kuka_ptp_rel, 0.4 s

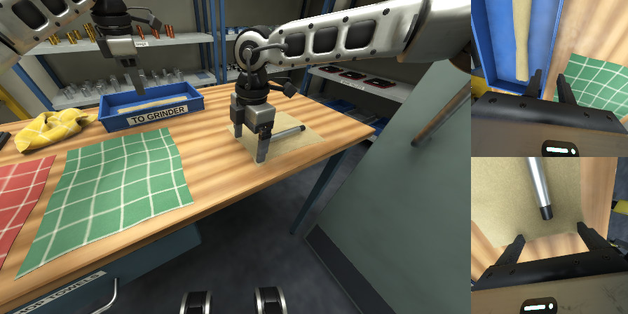R joints 116 20 -110 92 -66 80 -49, 445 -54 863, 0 0 -100, -91 -41 0, 104. L joints 104 26 -78 55 82 -108 -38, 583 238 967, 12 7 -99, -89 -43 -14, 31. Torso joints 242. Base. Head -3 43. Camera 123 -4 1121, 73 -4 -68, -5 -100 0

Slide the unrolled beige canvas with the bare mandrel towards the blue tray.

R: PTP_REL {A1 -0.09, A2 -4.51, A3 1.41, A4 -0.13, A5 0.60, A6 -0.52, A7 4.42}
R: GRIP(104.2)
